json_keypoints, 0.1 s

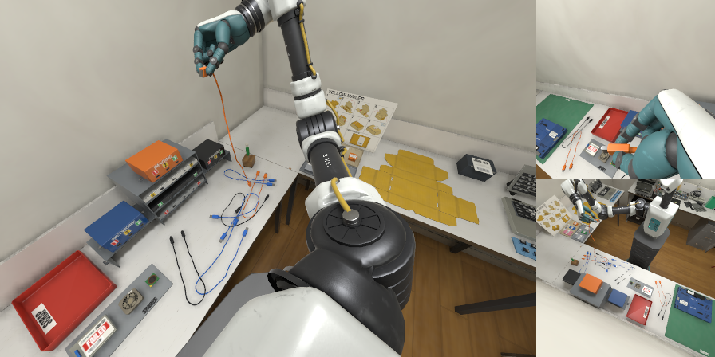R 427 -308 620, -33 75 -57, 92 39 -1, 0, tips 13 34 124, 16 53 126, 6 45 63, -10 42 56, -22 41 51. Base. Head -50 48. Camera 43 -66 748, 43 -51 -75, -77 -64 0
{"arm": {"points": [466.5, -398.4, 688.8, 418.0, -311.9, 620.4, 436.4, -304.0, 620.3], "thumb": [12.9, 34.3, 123.9], "index": [16.4, 52.5, 125.5], "middle": [6.4, 45.2, 63.0], "ring": [-10.1, 42.4, 56.1], "little": [-21.9, 41.5, 51.0]}, "base": [0.0, 0.0, 0.000], "head": [-0.871, 0.838]}

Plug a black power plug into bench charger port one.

{"arm": {"points": [466.4, -398.4, 688.7, 418.0, -311.9, 620.4, 436.3, -304.0, 620.2], "thumb": [17.6, 60.9, 113.0], "index": [21.3, 27.0, 112.5], "middle": [6.3, 44.4, 63.5], "ring": [-10.6, 41.9, 56.6], "little": [-21.2, 40.7, 51.8]}, "base": [0.0, 0.1, 0.000], "head": [-0.868, 0.839]}
